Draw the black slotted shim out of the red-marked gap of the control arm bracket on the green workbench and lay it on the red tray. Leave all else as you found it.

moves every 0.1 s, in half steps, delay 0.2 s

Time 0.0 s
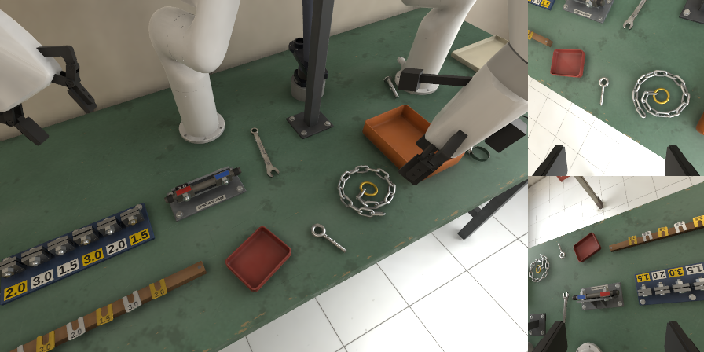C552 R420578339544585473412537471089e468510430 L555594330461592501557524578089e603508429

hold
L497502499499502498500
L488510500497510495500
L471524502495522489500
L450542503491538482500
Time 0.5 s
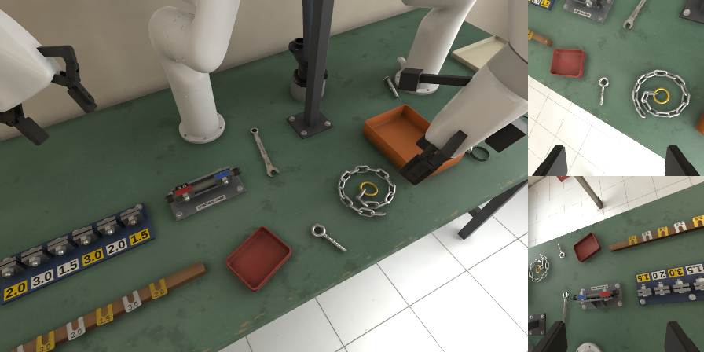C552 R420578339544585473412537471089e468510430 L554594329462592500558524578089e603509428

L431554502485554476500e477520455
L410562506482568474500e472528447
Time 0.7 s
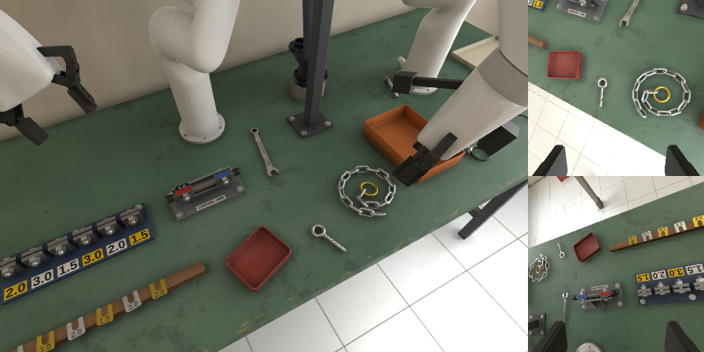C552 R420578339544585473412537471089e468510430 L551597330466594502566522571089e601510425

L387564506477580474500e466536441
L362564512473590479500e460542438
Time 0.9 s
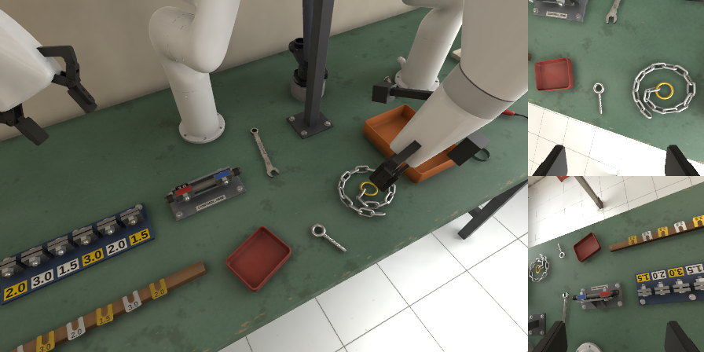C552 R420578339544585473412536471089e468510430 L543603330475597503582519555089e599513420

L339562521469598484500e457550437
L322550532467600492500e456556440
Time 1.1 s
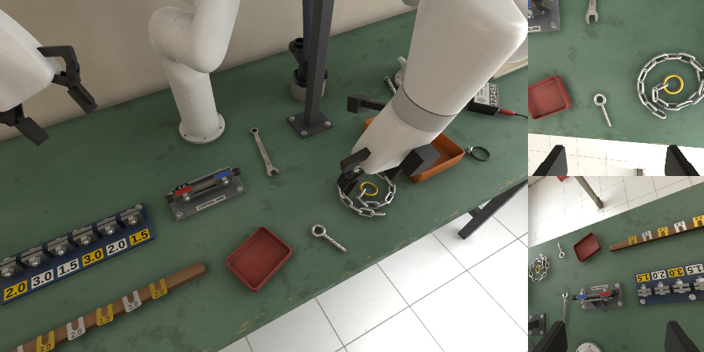C552 R420578339544585473412536471089e468510430 L531610330484599501595515527089e595517413

L310536539465600500500e457560445
L313520547465592508500e459562452
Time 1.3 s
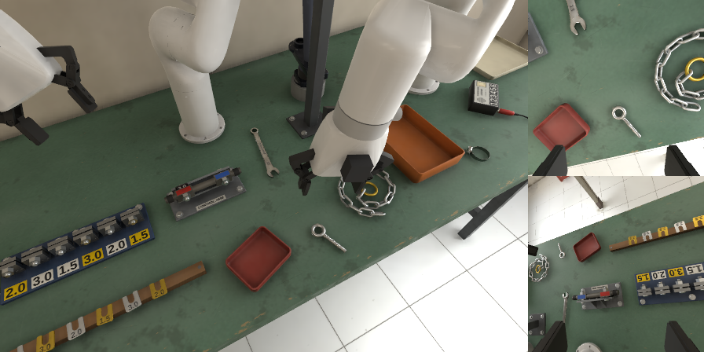C552 R420578339544585473412536471089e468510430 L515616333489599496599511491089e590523407

L322504550466582514500e463560459
L336492554468574517500e466558464
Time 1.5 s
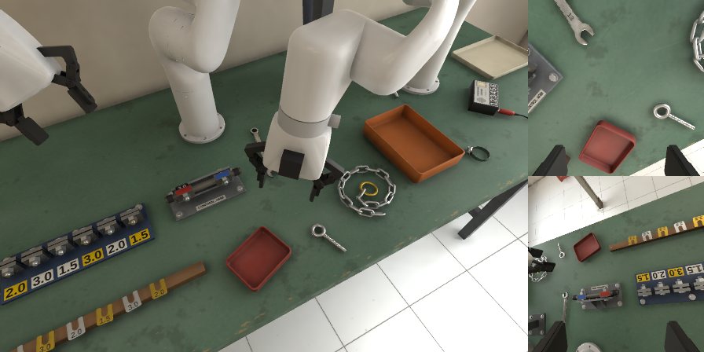C552 R420578339544585473412536471089e468510430 L496619337485598489590509457089e586529401

L361482548472562519500e473552472
L388478538477548519500e479544478
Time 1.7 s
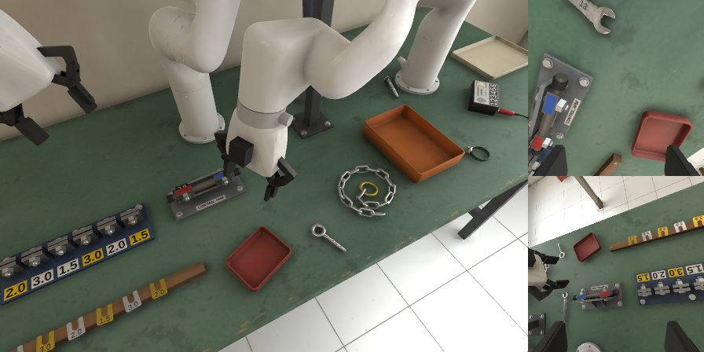C552 R420578339544585473412536471089e468510430 L478619342477596484573506432089e582535398

L413476530480534517500e483536484
L441482522487524513500e489524490
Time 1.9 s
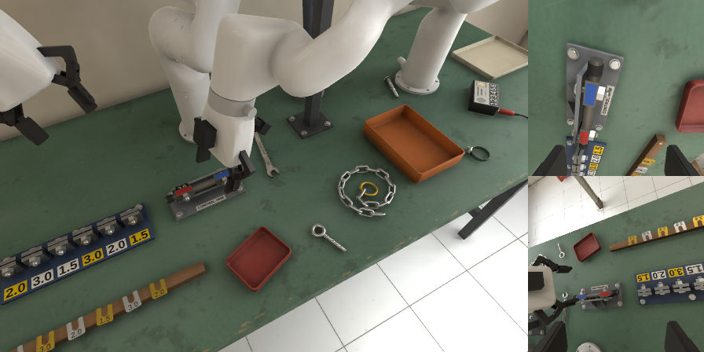C552 R420578339544585473412536471089e468510430 L465618347468593481558504418089e580540395

L471490511493512507500e496512493
L491496501
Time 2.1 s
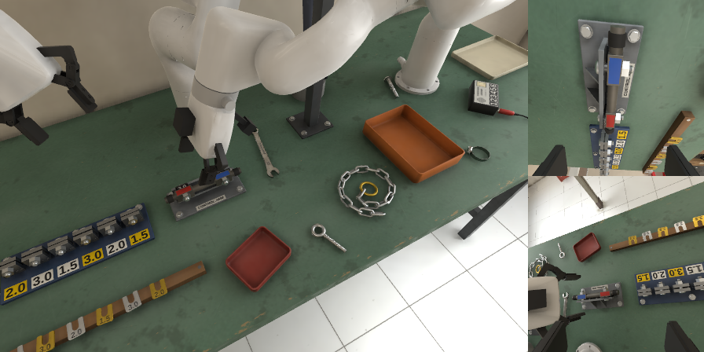C552 R420578339544585473412536471089e468510430 L456615350461590479548501412089e578543394

hold
hold
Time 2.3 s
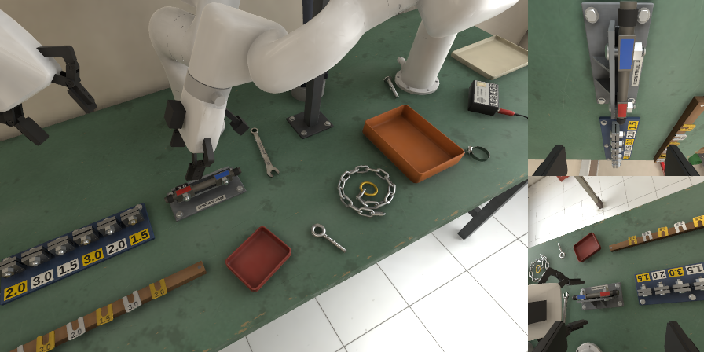C552 R420578339544585473412537471089e468510430 L454614351459589479545500411089e578544394

hold
hold
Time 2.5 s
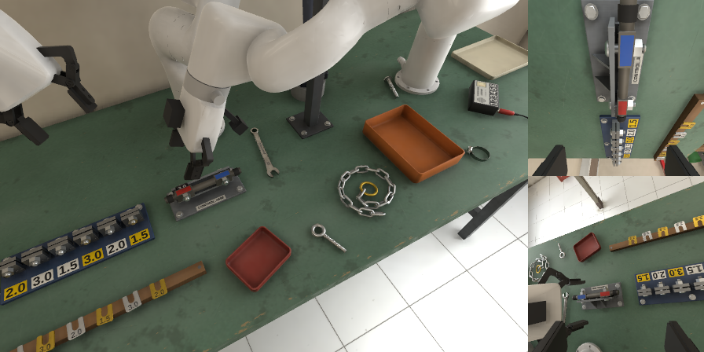C552 R420578339544585473412537471089e468510430 L454614351458588479545500411089e578544394

hold
L490518495500500500460
L482534490500500500460
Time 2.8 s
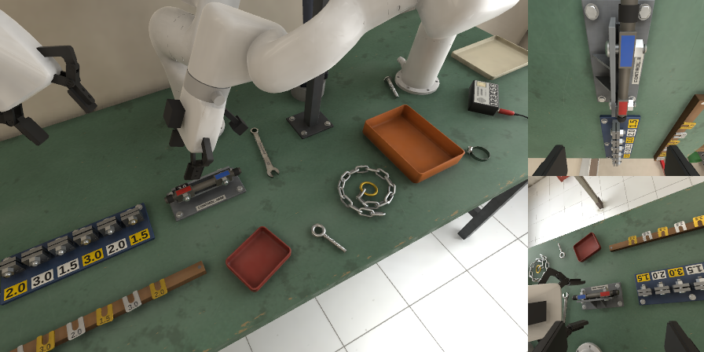C552 R420578339544585473412537471089e468510430 L454614351458588479545500411089e578544394

L479546489500502500460
L479536489
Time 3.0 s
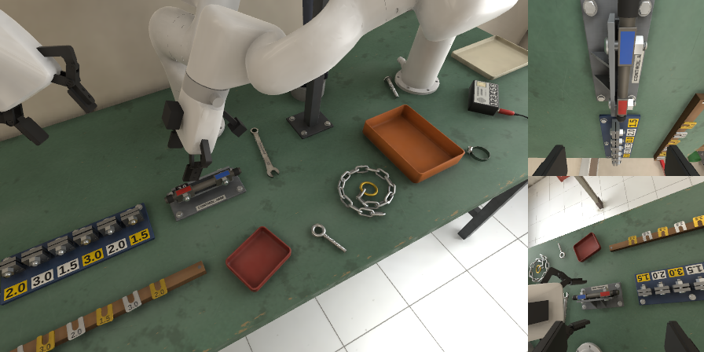C552 R420578339544585473412537471089e468510430 L452618350459589479545500411088e576547393

L483532492500500500460
L486532497500500500460
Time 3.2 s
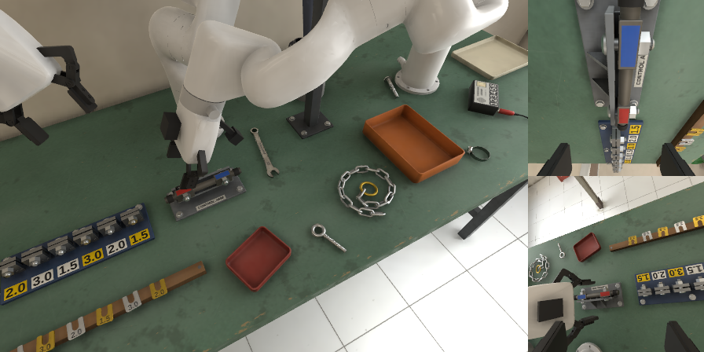C552 R420578339544585473412536471089e468510430 L450621348458588479545500411075e574550393

L491522494498500501460
L494516494498500501460
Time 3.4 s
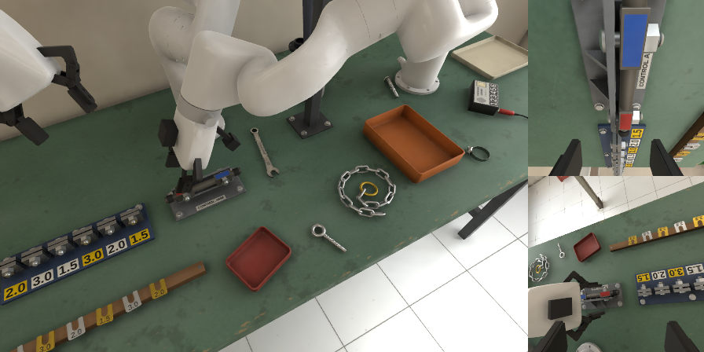C552 R420578339544585473412536471089e468510430 L449625348458589479545500410057e572552393

L497514499500500500467
L497508499
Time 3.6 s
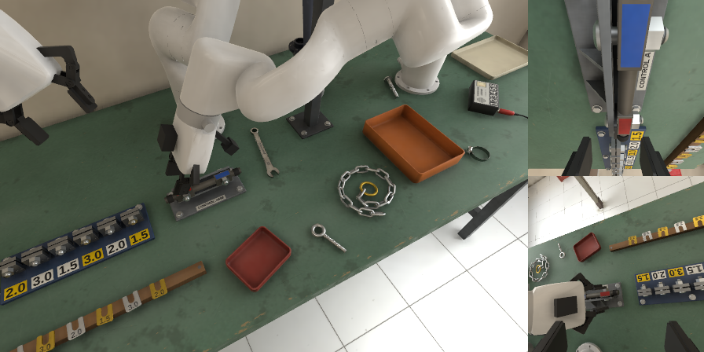C552 R420578339544585473412536471089e468510430 L448627347458588479544500410039e571554393

hold
hold
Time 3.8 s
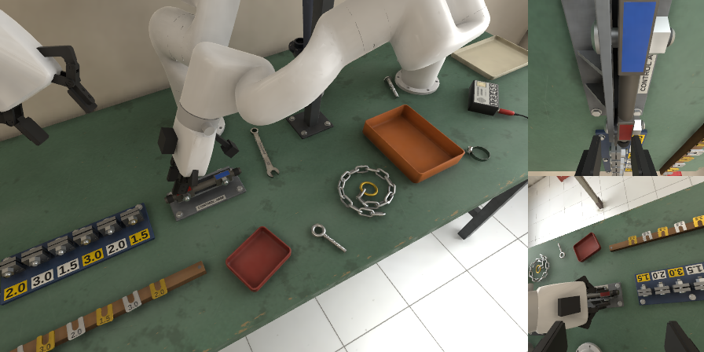C552 R420578339544585473412537471089e468510430 L448627347458588479545500410021e570554393

hold
hold
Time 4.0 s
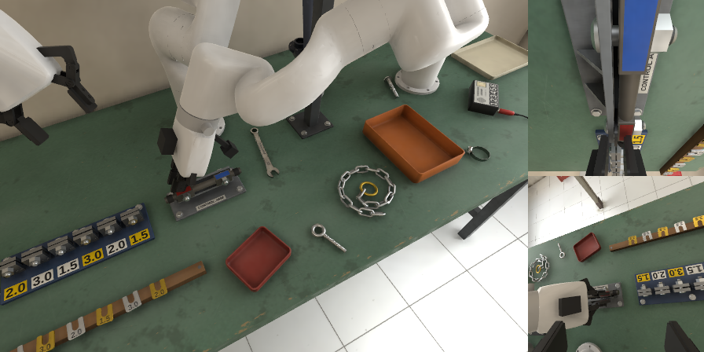C552 R420578339544585473412537471089e468510430 L448628347458588479545500410015e570555393

L500500500500500500485
hold
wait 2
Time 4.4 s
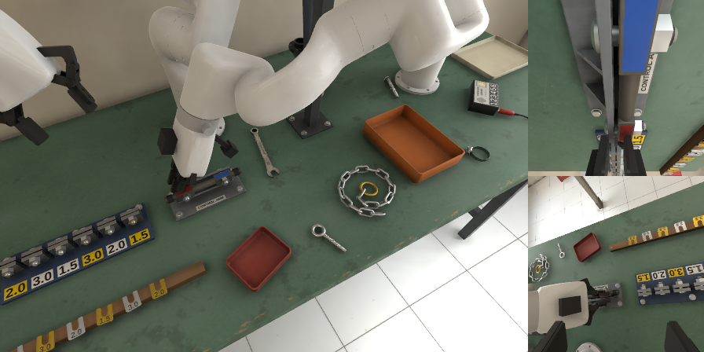C552 R420578339544585473412537471089e468510430 L448628347458588479545500410015e570555393

hold
hold
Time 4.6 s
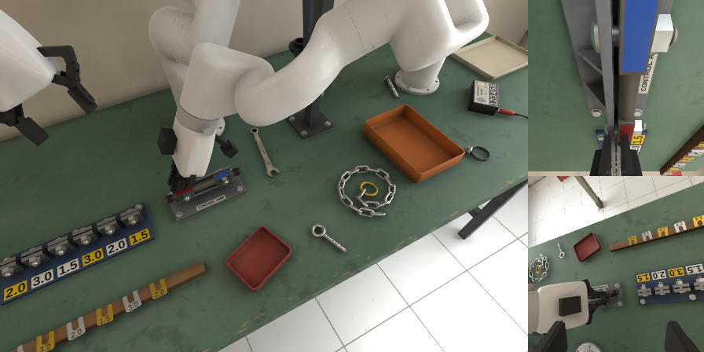C552 R420578339544585473412537471089e468510430 L448628347458588479545500410003e570555393

hold
hold
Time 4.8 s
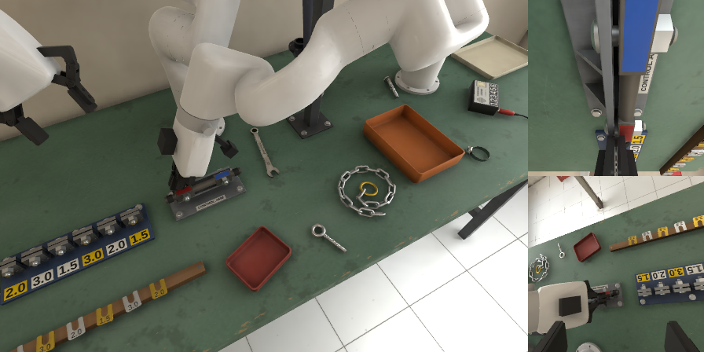C552 R420578339544585473412537471089e468510430 L448628347458588479545500410003e570555393

hold
hold
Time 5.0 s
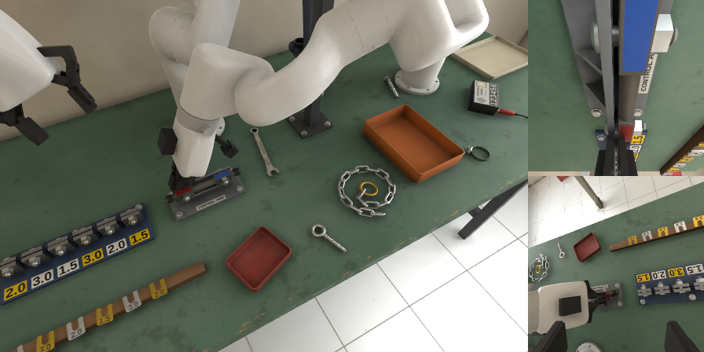C552 R420578339544585473412537471089e468510430 L448628347458588479545500410002e570555393

L500490500
L500480500
L500466500
L503458498499498498500
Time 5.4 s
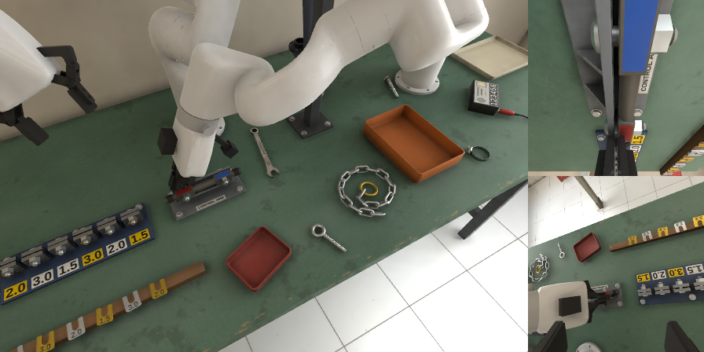C552 R420578339544585473412537471089e468510430 L448627347458588479545500410002e571554393

L517456485494492494500
L535462469489486490500
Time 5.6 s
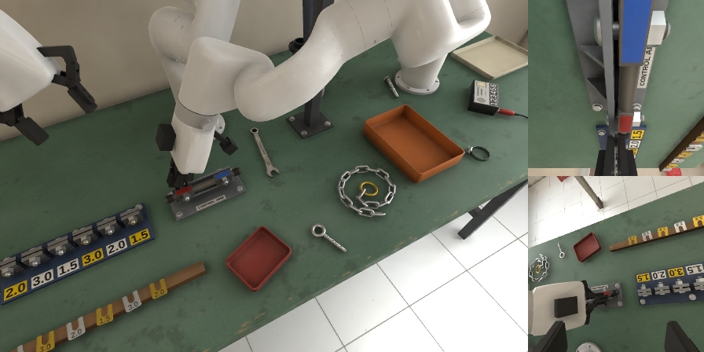C552 R420578339544585473412537471089e468510430 L448623347458588479545500411002e571552394

L559476450483480484500
L575488438479474480500
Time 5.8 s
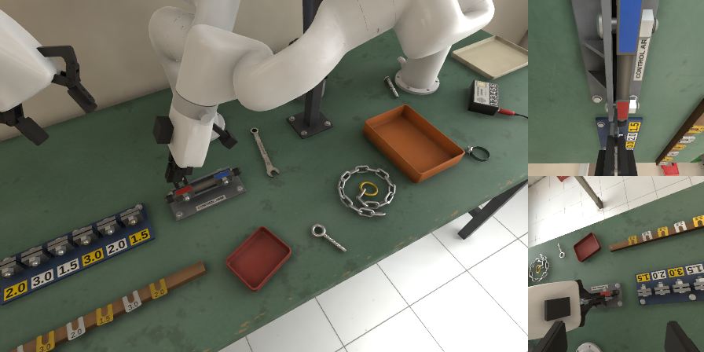C552 R420578339544585473412537471089e468510430 L450619346461588475548497412002e572548395

L582500431478472479500
L582512431478472479500
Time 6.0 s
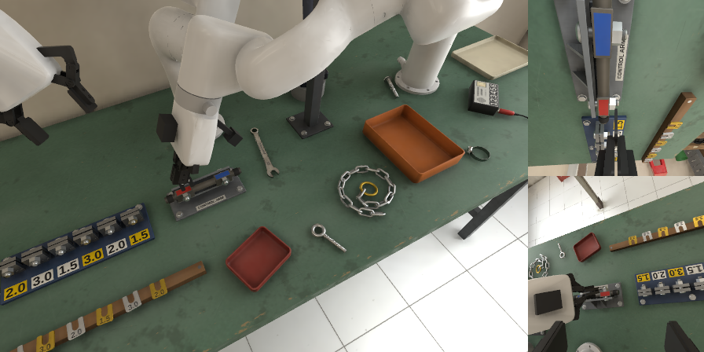C552 R420578339544585473412537471089e468510430 L456616340468589467554488416002e573544396

L583518428478472479500
L581524429478472479500
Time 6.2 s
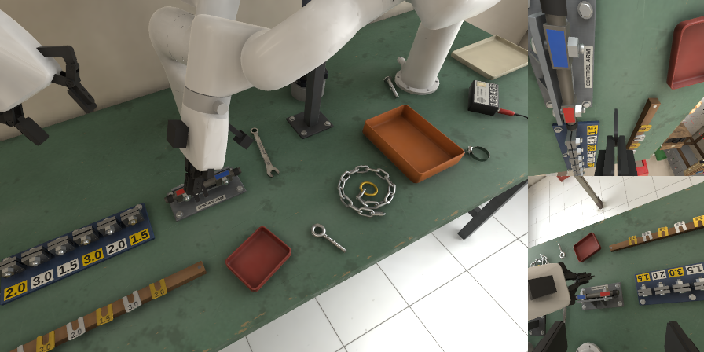C552 R420578339544585473412537471089e468510430 L465617333478588457560478423002e574542398

L579534430478472479500
L574542433476474480500
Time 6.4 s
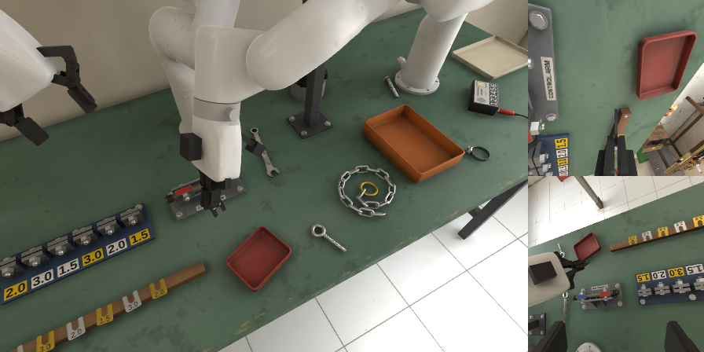C552 R420578339544585473412537471089e468510430 L473619326489585449566468432002e573541399

L561548446480478482500
L543546462484482486500
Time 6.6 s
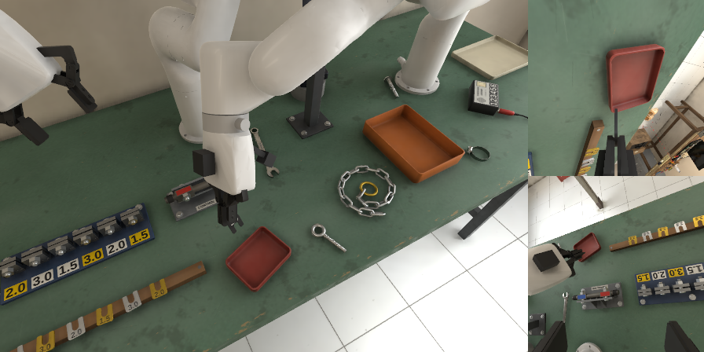C552 R420578339544585473412537471089e468510430 L481622319500581442569458441002e571543399

L521528480490490492500
L506512494
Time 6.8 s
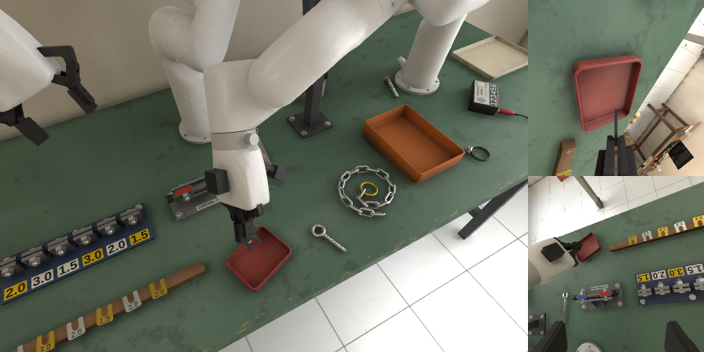C552 R420578339544585473412537471089e468510430 L487628313509577437570450449002e569546398

hold
L498502501500500500500
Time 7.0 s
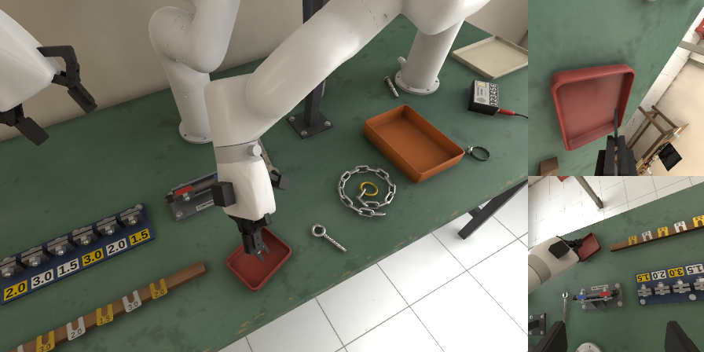C552 R420578339544585473412537471089e468510430 L489630312513575435571447453002e568547398

L498502501
L498508501
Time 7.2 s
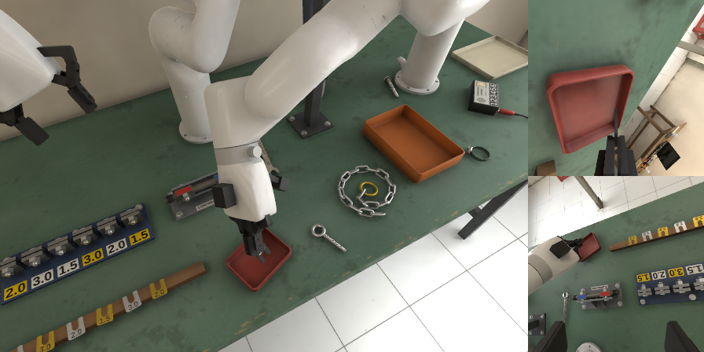C552 R420578339544585473412537471089e468510430 L489630312513575435571447453002e568547398

L500516500
L501526502
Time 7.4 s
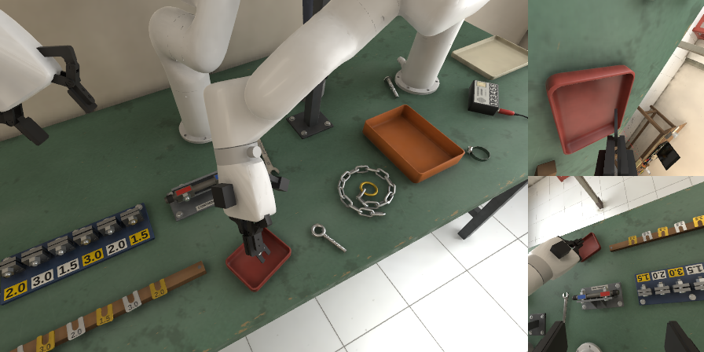C552 R420578339544585473412537471089e468510430 L489630312513575435571447453002e568547398

L501526502
L498518501
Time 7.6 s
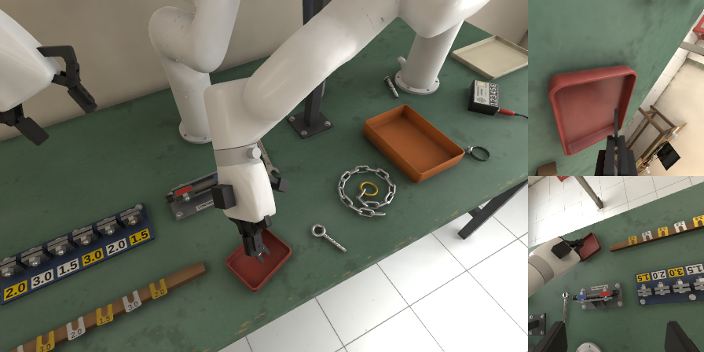C552 R420578339544585473412537471089e468510430 L489632312513575435571447453002e567548398

L499512498e502510492
L501508497
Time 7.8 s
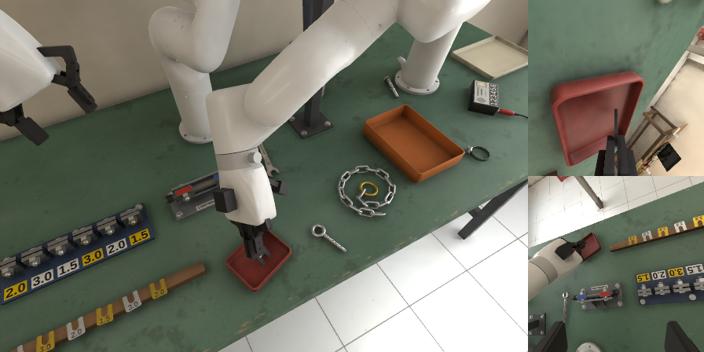C552 R420578339544585473412537471089e468510430 L489635312513575435571447453002e567549398

L502504499
hold
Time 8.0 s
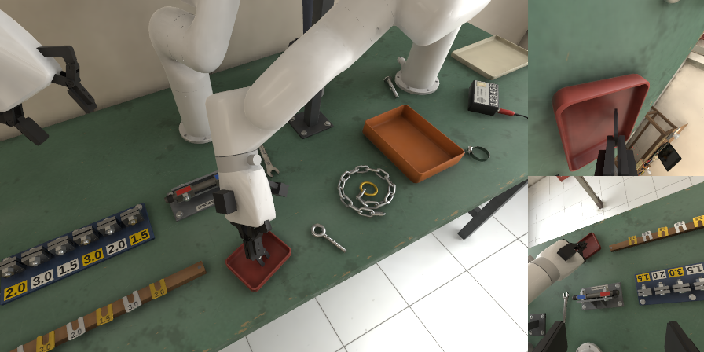C552 R420578339544585473412537471089e468510430 L489636312513575435571447453002e567550397

hold
hold
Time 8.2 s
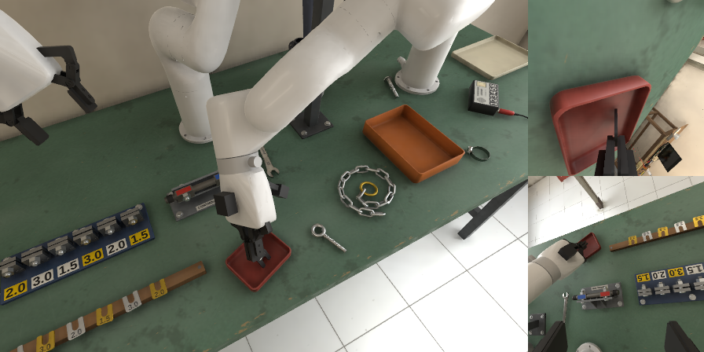C552 R420578339544585473412537471089e468510430 L489636312513575435571447453002e567550397

L500500500500500500531
hold
hold
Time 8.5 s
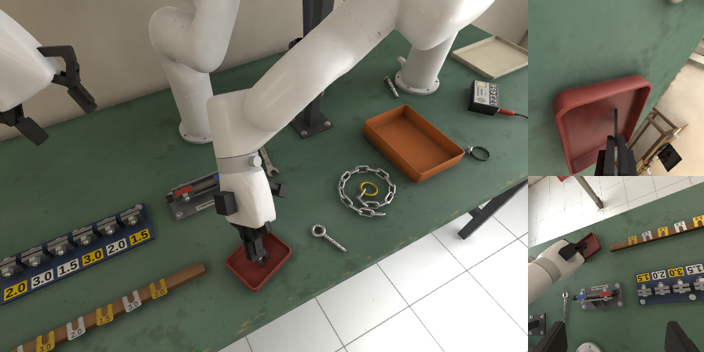C552 R420578339544585473412537471089e468510430 L489636312513575435571447453002e567550397

hold
hold
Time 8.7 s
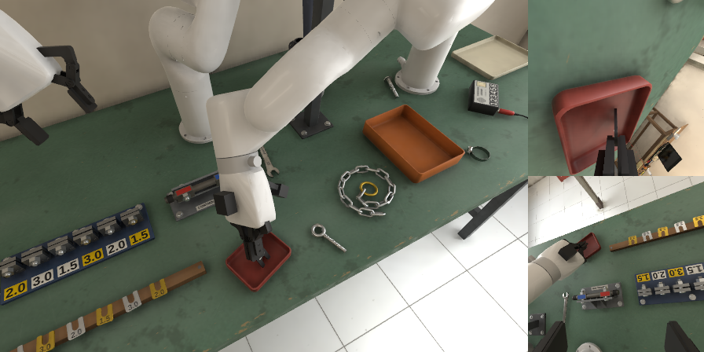C552 R420578339544585473412537471089e468510430 L489636312513575435571447453010e567550397

hold
hold
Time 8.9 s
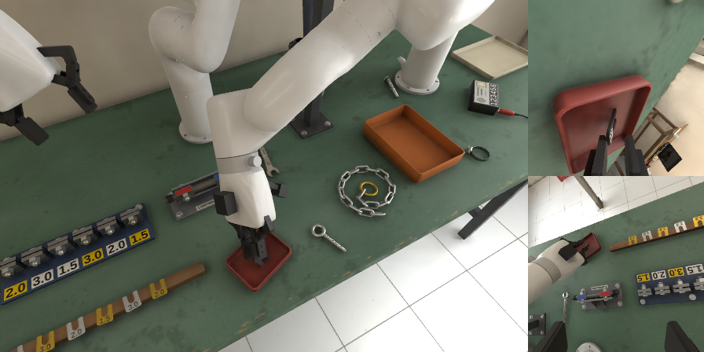C552 R420578339544585473412537471089e468510430 L489636312513575435571447453027e567550397

hold
L500498500
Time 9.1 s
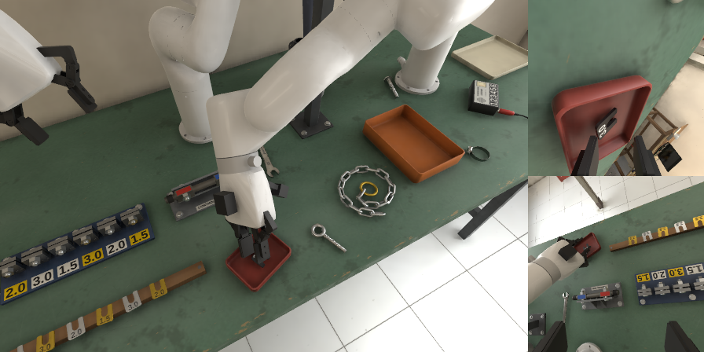C552 R420578339544585473412537471089e468510430 L489636312513575435571447453037e567550397

L493488504
L486472508503500501500
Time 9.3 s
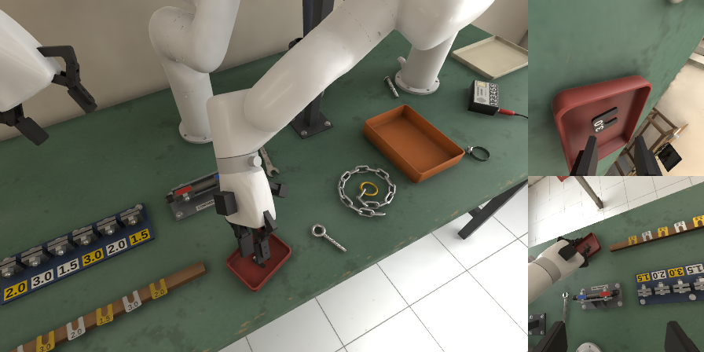C552 R420578339544585473412537471089e468510430 L489636312513575435571447453037e567550397

L477446516507500503500
L475424517511500503500
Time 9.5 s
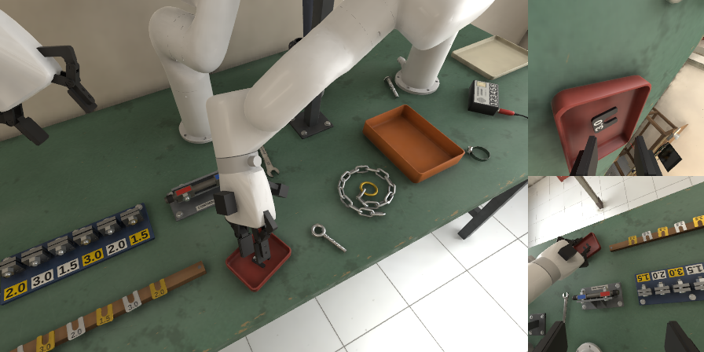C552 R420578339544585473412537471089e468510430 L488635312513575435571447453037e567550397

L478410514517500504500
L484408512524498504500
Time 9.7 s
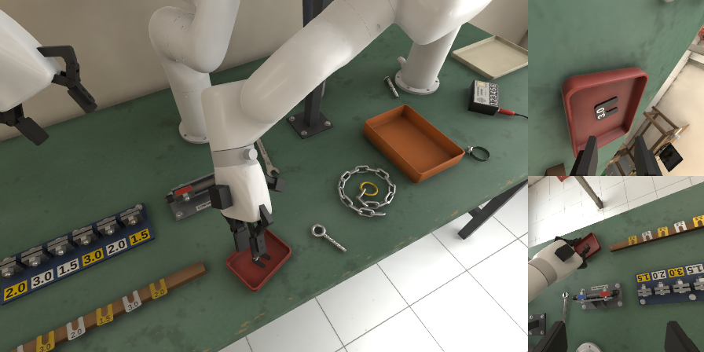C552 R420578339544585473412537471089e468510430 L486629314512577437571449452037e568547399

L493416507525498503500
L494430506524500504500
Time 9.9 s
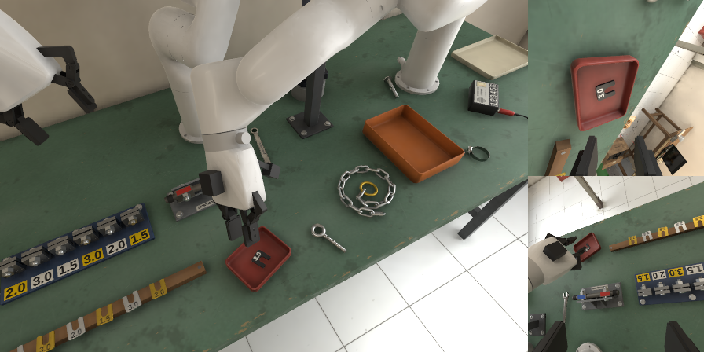C552 R420578339544585473412537471089e468510430 L483619315511581442572453448037e568545399

L498460504515500502500
L500488500
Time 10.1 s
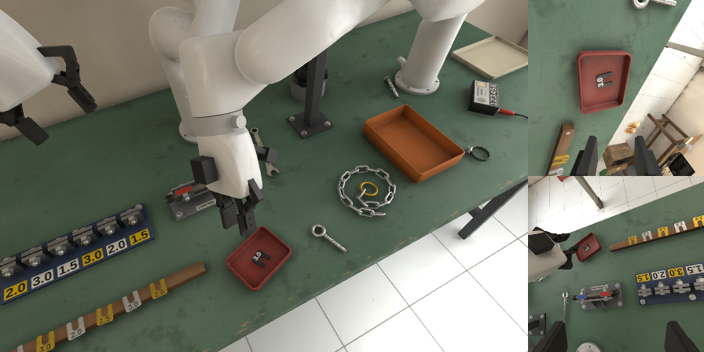C552 R420578339544585473412537471089e468510430 L483611316510586449572459445037e568545399

hold
hold
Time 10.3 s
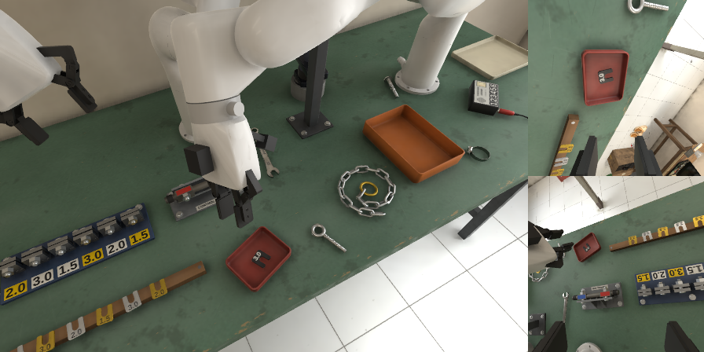C552 R420578339544585473412537471089e468510430 L483607316510588453573462443037e568545399

hold
L502500499
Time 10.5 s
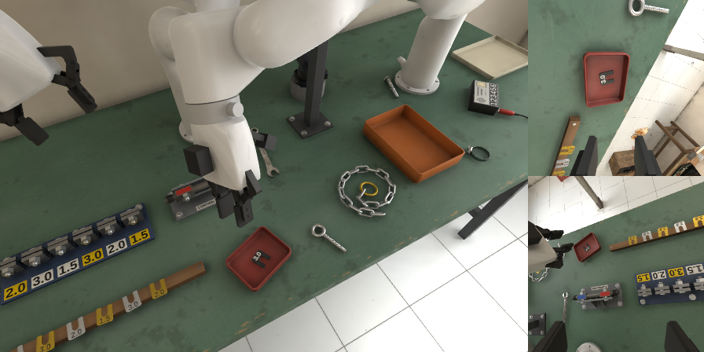C552 R420578339544585473412537471089e468510430 L482608317510588453573462443037e568545399

hold
hold
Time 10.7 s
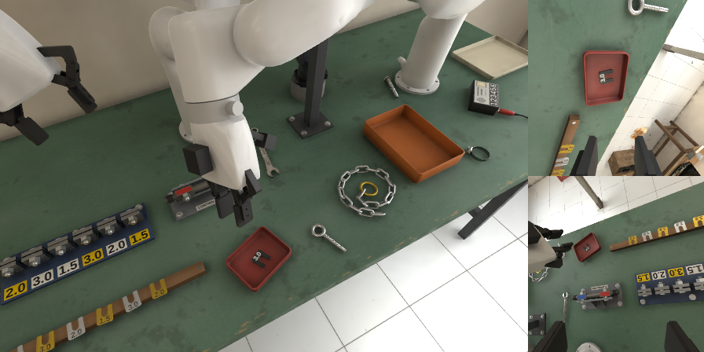C552 R420578339544585473412537471089e468510430 L482608316510588453573462443037e568545399

hold
hold
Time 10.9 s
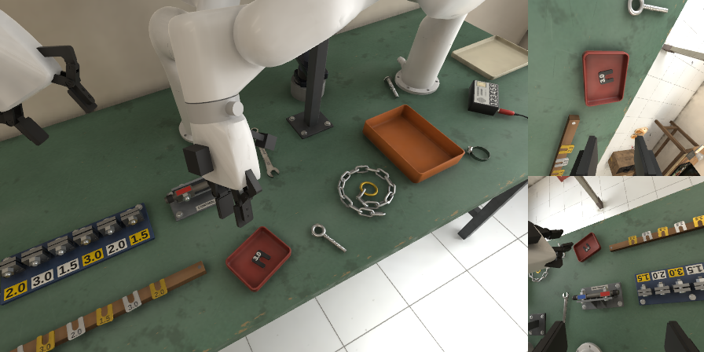C552 R420578339544585473412537471089e468510430 L482608316510588453573462443037e568545399

hold
hold
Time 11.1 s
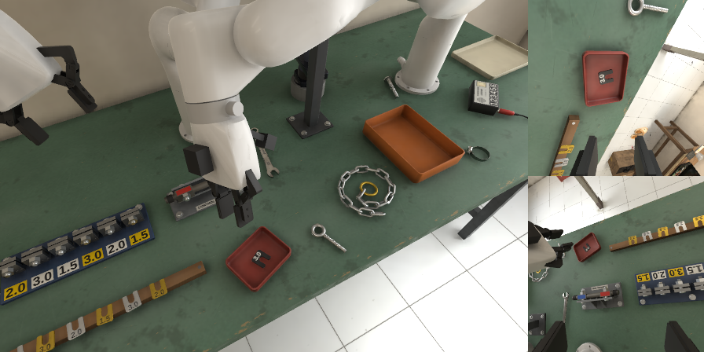C552 R420578339544585473412537471089e468510430 L482608316510588453573462443037e568545399

hold
hold
